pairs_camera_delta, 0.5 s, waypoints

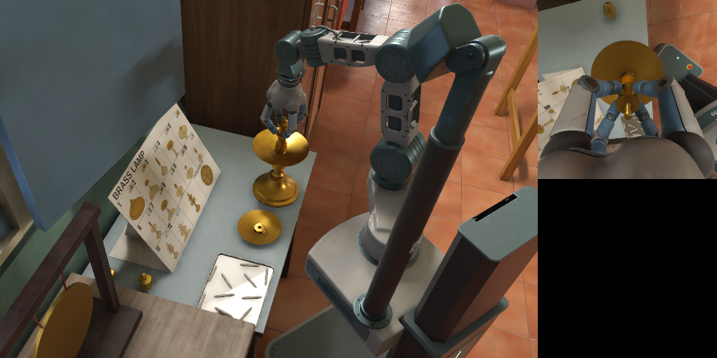R 41 -150 1472, -7 69 72, 34 69 -63, 32, tips 0 -25 157, 25 0 157, 0 26 157, -26 0 158. Base. Camera 1217, 7 -69 -72

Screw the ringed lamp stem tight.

position x=+0 y=+0 z=+0 rotation rx=-0.6 ry=+6.0 rz=+6.2 grip=-11 thumb thumb_x=+0 thumb_y=+6 thumb_z=+0 index index_x=-7 index_y=+0 index_z=+0 middle middle_x=+0 middle_y=-6 middle_z=+0 ring ring_x=+7 ring_y=+0 ring_z=+0 | base forward=+0 left=+0 turn_left=+0.0
